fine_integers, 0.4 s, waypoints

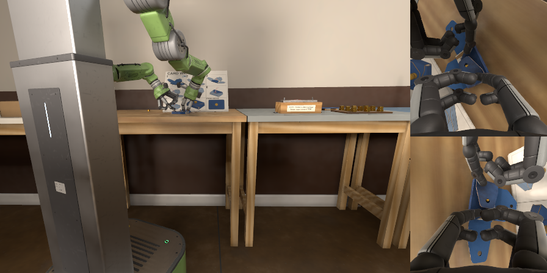R 497 -42 826, 20 54 -82, 88 27 40, 0, tips 0 0 147, 18 11 109, -18 11 109, -18 -11 108. L 488 24 830, 25 -50 -83, -83 34 -45, 0, tips 0 -1 146, 18 -11 109, -18 -11 108, -18 11 108. Base. Camera -489 -603 909, 89 39 -21, 40 -92 -1
49721,-4223,82641,-15927,-23875,-8896,0,5,2,14661,1842,1138,10853,-1842,1063,10872,-1842,-1065,10824,48799,2392,83046,15327,-25303,8990,0,-3,-115,14635,1842,-1101,10859,-1842,-1094,10845,-1842,1093,10846,0,0,0

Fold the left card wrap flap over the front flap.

49520,-4247,82219,-15930,-23840,-8791,467,-3,-973,15047,1842,1128,10881,-1842,1016,10917,-1842,-1145,10870,48765,2364,82642,15329,-25305,8983,0,-2,105,14698,1842,-1091,10865,-1842,-1089,10829,-1842,1088,10831,-9,-2,-3
